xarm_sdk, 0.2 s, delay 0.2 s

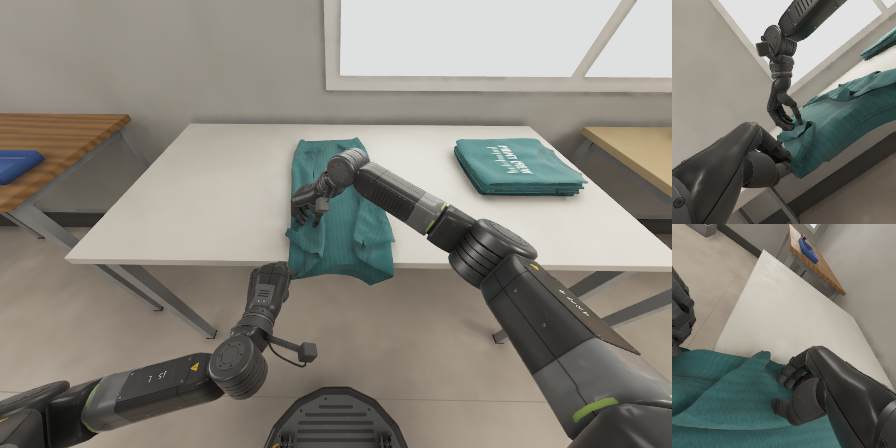R 567 77 826, 0 0 -100, 35 94 0, 21, tips 14 29 125, 21 65 126, 4 65 126, -13 65 122, -27 67 109. L 407 115 808, 64 -6 -77, -76 7 -64, 0, tips 15 -46 124, 24 -54 127, 5 -47 124, -13 -47 122, -27 -49 109. Base. Head 0 42. Camera 129 1 1309, 67 0 -75, 0 -100 0
right.set_servo_cartesian([567.3, 76.7, 826.4, -179.9, -0.1, 159.5])
right.set_gripper_position(182)
right.move_thumb(14.4, 29.3, 124.7)
right.move_index(21.1, 64.9, 125.8)
right.move_middle(3.8, 64.8, 126.0)
right.move_ring(-12.6, 64.8, 121.6)
right.move_little(-27.5, 66.7, 109.0)
left.set_servo_cartesian([407.5, 114.9, 808.3, -140.2, 0.0, -95.6])
left.set_gripper_position(0)
left.move_thumb(15.1, -46.3, 123.8)
left.move_index(23.6, -54.1, 126.8)
left.move_middle(5.5, -46.5, 123.8)
left.move_ring(-12.7, -47.3, 121.8)
left.move_little(-27.0, -49.0, 108.7)
base.move(0.0, 0.0, 0.0)
head.move(-0.1, 42.1)

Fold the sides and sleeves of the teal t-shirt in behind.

right.set_servo_cartesian([588.2, 83.9, 856.4, -180.9, 1.0, 156.2])
right.set_gripper_position(177)
right.move_thumb(14.7, 29.4, 123.8)
right.move_index(21.6, 64.4, 124.7)
right.move_middle(3.8, 65.2, 125.3)
right.move_ring(-12.6, 64.9, 121.6)
right.move_little(-27.6, 67.0, 109.0)
left.set_servo_cartesian([407.0, 115.0, 808.4, -140.2, 0.0, -95.6])
left.move_thumb(19.3, -77.6, 106.8)
left.move_index(18.2, -29.0, 115.7)
left.move_middle(5.2, -40.3, 120.4)
left.move_ring(-12.7, -48.0, 121.8)
left.move_little(-27.1, -49.5, 109.2)
